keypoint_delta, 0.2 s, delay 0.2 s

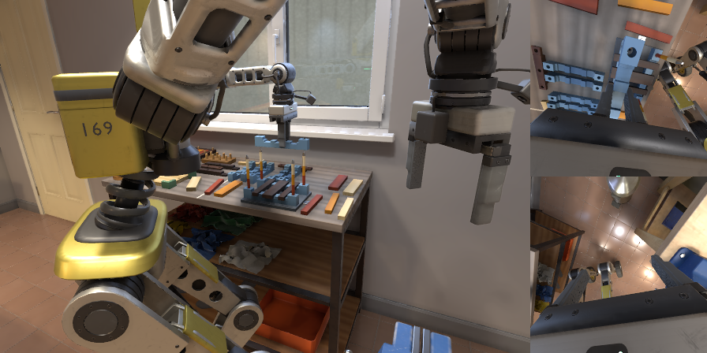R 235 171 389, 0 100 0, 21 0 -98, 110. L 53 225 974, 0 100 0, -45 0 -89, 21. Base. Camera 402, -1 33 94, 100 4 0

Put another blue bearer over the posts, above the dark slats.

L499508499510501517491500481 B500500500
